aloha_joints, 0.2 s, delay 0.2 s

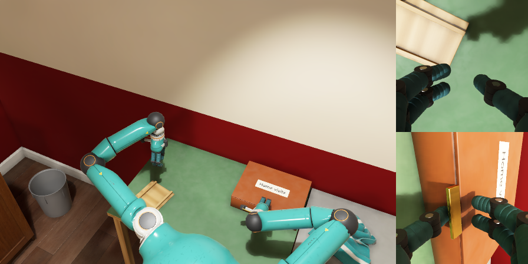R joints 136 58 -99 142 42 -87 116, 501 -67 82, 78 8 -62, 62 6 78, 21, tips 0 -20 146, 12 18 146, -12 18 146. L joints 137 110 -84 107 -71 103 44, 436 422 175, 1 0 -100, 97 26 1, 25, tips 0 21 145, 12 -20 146, -12 -21 146. Torso joints 298. Base. Camera -437 -284 1336, 65 38 -66, 51 -86 0
[2.389, 1.914, -1.475, 1.872, -1.235, 1.793, 0.767, 0.20, 0.000, 0.021, 0.145, 0.012, -0.020, 0.146, -0.012, -0.021, 0.146, 2.369, 1.005, -1.729, 2.471, 0.738, -1.517, 2.032, 0.17, 0.000, -0.020, 0.146, 0.012, 0.018, 0.146, -0.012, 0.018, 0.146, 0.298, 0.000, 0.000, 0.000]

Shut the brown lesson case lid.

[2.389, 1.914, -1.475, 1.872, -1.235, 1.793, 0.767, 0.20, 0.000, 0.022, 0.145, 0.012, -0.021, 0.146, -0.012, -0.021, 0.146, 2.360, 1.001, -1.733, 2.469, 0.726, -1.519, 2.036, 0.17, 0.000, -0.019, 0.145, 0.012, 0.018, 0.146, -0.012, 0.017, 0.146, 0.298, 0.000, 0.000, 0.000]
